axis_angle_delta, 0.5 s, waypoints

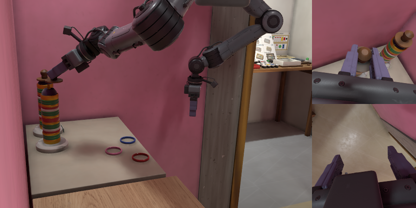R 80 -215 39, 0 0 -100, 0 -100 0, 94. L 535 226 270, 82 1 -57, 1 -100 0, 27. Base. Camera 28 1309 519, 14 -95 -29, -99 -16 3

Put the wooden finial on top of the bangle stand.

right position: 0.0 0.0 0.0
left position: 1.9 0.0 -0.9; rotation: -0.28 0.62 -0.73 0.1; gripper: 2.2
base: 0.0 0.0 0.0
